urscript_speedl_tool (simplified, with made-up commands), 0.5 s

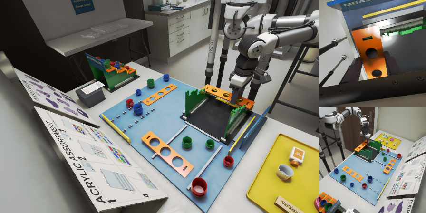R 297 454 544, 1 100 0, -70 0 -71, 53. Base. Camera 554, -6 66 75, 100 9 0

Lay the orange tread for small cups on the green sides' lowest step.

speedl(in_tool([0.001, 0.002, 0.020, 0.00, 0.00, 0.00]), a=5)
rq_move(154)
set_base([0.000, 0.000, 0.000])
